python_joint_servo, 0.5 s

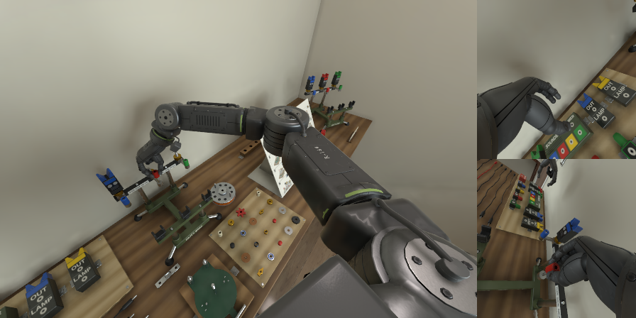R joints 87 24 -89 72 108 -57 -34, 586 -6 1057, -2 0 -100, 22 97 0, 9, tips 12 28 105, 21 50 105, 5 50 106, -9 36 47, -18 35 43. L joints 109 94 -115 122 60 -58 45, 445 411 1041, -1 0 -100, -99 -15 1, 44, tips 12 -11 105, 20 -67 105, 6 -68 105, -8 -34 55, -18 -33 50. Torso joints 798. Base. Head -30 43. Camera 126 -39 1473, 63 -37 -68, -51 -86 0
right.servo_j([1.517, 0.411, -1.556, 1.262, 1.891, -1.000, -0.600])
right.gripper.move(0.009)
right.move_thumb(0.012, 0.028, 0.105)
right.move_index(0.021, 0.050, 0.105)
right.move_middle(0.005, 0.050, 0.106)
right.move_ring(-0.009, 0.036, 0.047)
right.move_little(-0.018, 0.035, 0.043)
left.servo_j([1.903, 1.648, -2.014, 2.135, 1.046, -1.005, 0.792])
left.gripper.move(0.044)
left.move_thumb(0.012, -0.011, 0.105)
left.move_index(0.020, -0.067, 0.105)
left.move_middle(0.006, -0.068, 0.105)
left.move_ring(-0.008, -0.034, 0.055)
left.move_little(-0.018, -0.033, 0.050)
torso.move(0.798)
base.move(0.000, 0.000, 0.000)
head.move(-0.531, 0.752)

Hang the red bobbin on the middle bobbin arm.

right.servo_j([1.507, 0.391, -1.552, 1.229, 1.890, -0.995, -0.622])
right.gripper.move(0.000)
right.move_thumb(0.014, 0.040, 0.101)
right.move_index(0.019, 0.044, 0.103)
right.move_middle(0.005, 0.042, 0.102)
right.move_ring(-0.009, 0.035, 0.047)
left.servo_j([1.903, 1.648, -2.015, 2.134, 1.047, -1.004, 0.791])
